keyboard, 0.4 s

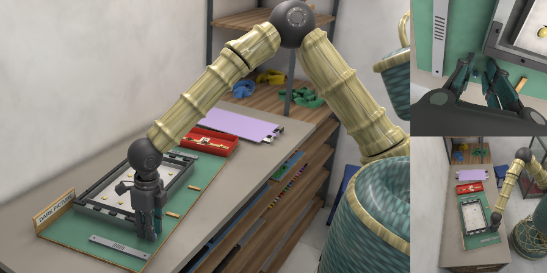R -140 708 822, -1 100 -1, 41 1 91, 25. Camera 741, 1 46 89, 100 -1 0

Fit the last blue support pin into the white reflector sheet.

> a1 f1 s1 x25
